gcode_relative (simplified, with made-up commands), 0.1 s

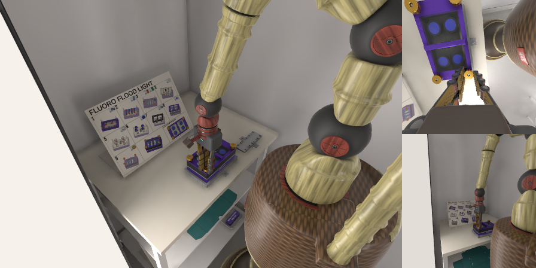R 371 -43 99, 0 0 -100, -90 44 1, 23. Base. Camera 166 514 775, 29 -70 -66, -93 -38 0

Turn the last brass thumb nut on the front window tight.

G91 G1 X0.2 Y0.3 Z-0.1 A0.1 B-0.1 C-6.0 S33.2
